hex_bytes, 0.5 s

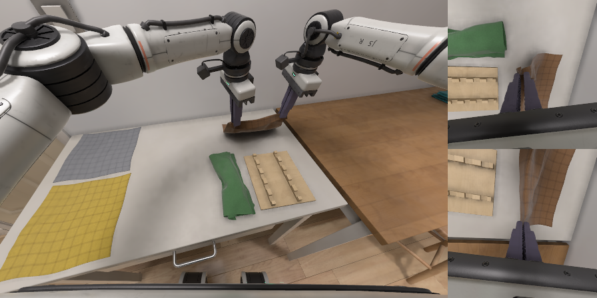R 221 327 472, -3 99 12, -18 -13 98, 2. L 42 326 427, 6 99 15, -38 -12 92, 8. Base. Head 0 48. Camera 1261, 0 74 67, 100 0 0

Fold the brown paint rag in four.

8448204D97527F77BAFFC85B8414D376285B912F54800800800800800
